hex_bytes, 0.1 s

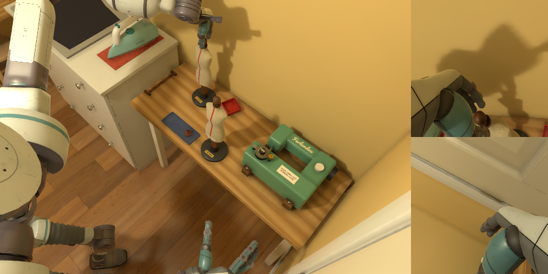R 74 907 218, 41 -12 90, 91 -1 -41, 119, tips 21 -14 152, 30 130 154, 6 130 155. L -6 808 950, 1 100 -1, -21 -1 -98, 38, tips 21 -29 153, 34 -87 154, 9 -87 154. Base. Camera 1930, 0 85 53, 100 0 0

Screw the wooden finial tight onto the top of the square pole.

80080080080080080000080080080080080080080080080080080080080280457AAEB800800800800800800800800800800800800
